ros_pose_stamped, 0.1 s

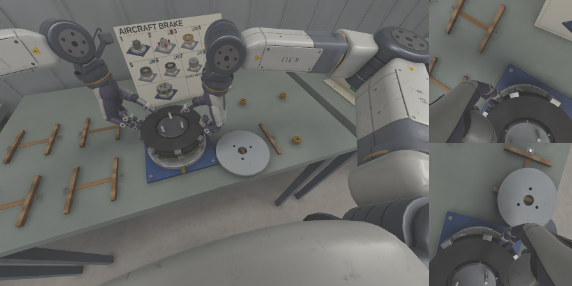R 461 -70 138, 30 68 -67, -25 -62 -74, 70, tips 15 4 125, 24 89 125, 6 89 125, -10 40 66, -22 39 60. L 518 67 138, -27 -69 -68, -26 -62 74, 69, tips 15 -4 124, 23 -88 125, 6 -89 125, -10 -40 66, -21 -39 60. Base. Head -17 53. Camera 121 -22 475, 58 -18 -80, -30 -95 0
right_pose: {position: {x: 0.4612, y: -0.0705, z: 0.1379}, orientation: {x: -0.896, y: 0.178, z: -0.086, w: 0.397}}
right_gripper: {position: 0.0699}
right_thumb: {thumb_x: 0.0151, thumb_y: 0.0042, thumb_z: 0.1246}
right_index: {index_x: 0.0238, index_y: 0.0893, index_z: 0.1253}
right_middle: {middle_x: 0.0064, middle_y: 0.0889, middle_z: 0.1251}
right_ring: {ring_x: -0.0099, ring_y: 0.0405, ring_z: 0.0660}
right_little: {little_x: -0.0216, little_y: 0.0393, little_z: 0.0597}
left_pose: {position: {x: 0.5184, y: 0.0671, z: 0.1377}, orientation: {x: 0.898, y: -0.177, z: -0.070, w: 0.396}}
left_gripper: {position: 0.0693}
left_thumb: {thumb_x: 0.0151, thumb_y: -0.0044, thumb_z: 0.1243}
left_index: {index_x: 0.0234, index_y: -0.0883, index_z: 0.1254}
left_middle: {middle_x: 0.0058, middle_y: -0.0890, middle_z: 0.1252}
left_ring: {ring_x: -0.0101, ring_y: -0.0399, ring_z: 0.0663}
left_little: {little_x: -0.0214, little_y: -0.0392, little_z: 0.0596}
base: {forward: 0.0000, left: 0.0000, turn_left: 0.000}
head: {pan: -0.303, tilt: 0.920}

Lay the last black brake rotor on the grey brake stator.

right_pose: {position: {x: 0.4621, y: -0.0677, z: 0.1384}, orientation: {x: -0.888, y: 0.173, z: -0.090, w: 0.416}}
right_gripper: {position: 0.0548}
right_thumb: {thumb_x: 0.0153, thumb_y: 0.0044, thumb_z: 0.1238}
right_index: {index_x: 0.0218, index_y: 0.0717, index_z: 0.1244}
right_middle: {middle_x: 0.0065, middle_y: 0.0767, middle_z: 0.1250}
right_ring: {ring_x: -0.0100, ring_y: 0.0405, ring_z: 0.0661}
right_little: {little_x: -0.0214, little_y: 0.0393, little_z: 0.0598}
left_pose: {position: {x: 0.5162, y: 0.0637, z: 0.1372}, orientation: {x: 0.890, y: -0.180, z: -0.075, w: 0.413}}
left_gripper: {position: 0.0543}
left_index: {index_x: 0.0222, index_y: -0.0755, index_z: 0.1254}
left_middle: {middle_x: 0.0059, middle_y: -0.0704, middle_z: 0.1240}
left_ring: {ring_x: -0.0102, ring_y: -0.0399, ring_z: 0.0664}
left_little: {little_x: -0.0207, little_y: -0.0387, little_z: 0.0597}
base: {forward: 0.0000, left: 0.0001, turn_left: 0.000}
